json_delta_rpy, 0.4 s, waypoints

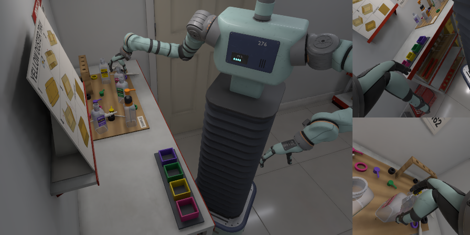R 51 -688 145, 0 0 -100, 24 -97 0, 67, tips 13 0 104, 18 79 105, 3 82 105. L 336 209 183, 0 0 -100, -50 87 0, 81, tips 13 10 103, 18 -89 104, 3 -90 105. Base. Camera 1014 160 879, -68 -34 -65, -46 89 1

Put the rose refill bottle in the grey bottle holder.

{"right": {"position": {"x": 0.4, "y": 0.7, "z": -32.1}, "rotation": {"roll": 0.0, "pitch": -0.5, "yaw": 0.3}, "grip": 0.65, "thumb": {"thumb_x": 0.0, "thumb_y": 8.4, "thumb_z": 0.0}, "index": {"index_x": 0.0, "index_y": -7.8, "index_z": 0.0}, "middle": {"middle_x": 0.0, "middle_y": -8.0, "middle_z": 0.0}}, "left": {"position": {"x": -0.2, "y": -0.8, "z": -0.9}, "rotation": {"roll": 0.1, "pitch": 0.2, "yaw": 0.2}}, "base": {"forward": 0.1, "left": -0.1, "turn_left": 0.0}}
